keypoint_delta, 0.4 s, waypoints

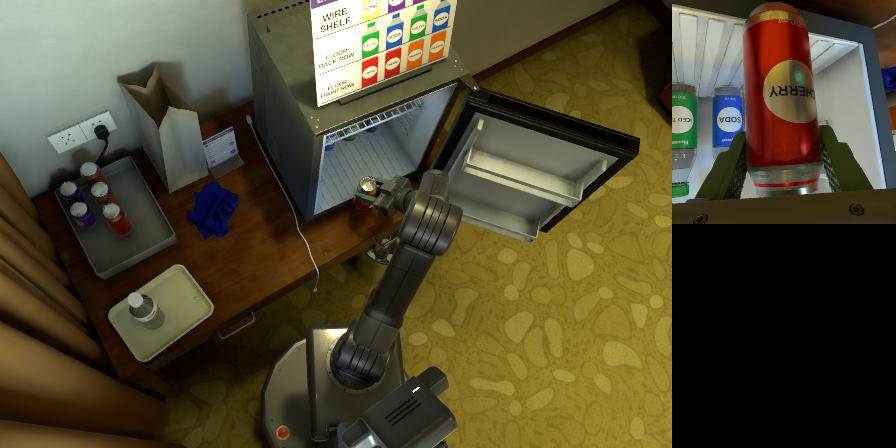R 206 1412 696, -69 53 50, -58 0 -81, 52. Base. Camera 2343, 8 92 38, 100 -9 0

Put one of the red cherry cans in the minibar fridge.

R488500507497501496504501506
